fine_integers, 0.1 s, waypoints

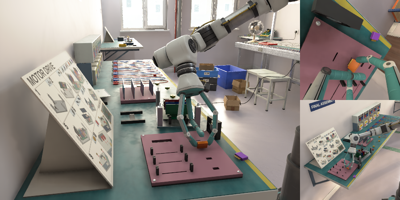R 547 66 29, 3 55 -84, 14 82 55, 37, tips 0 34 176, 22 10 201, -15 8 199. Base. Camera 852 605 361, -27 -91 -32, -96 29 -1
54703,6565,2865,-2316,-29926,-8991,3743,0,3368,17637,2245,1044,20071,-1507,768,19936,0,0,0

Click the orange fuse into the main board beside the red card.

54369,5833,2535,-2140,-30397,-9002,2162,0,3362,17580,1408,781,19873,-714,654,19734,8,-5,2
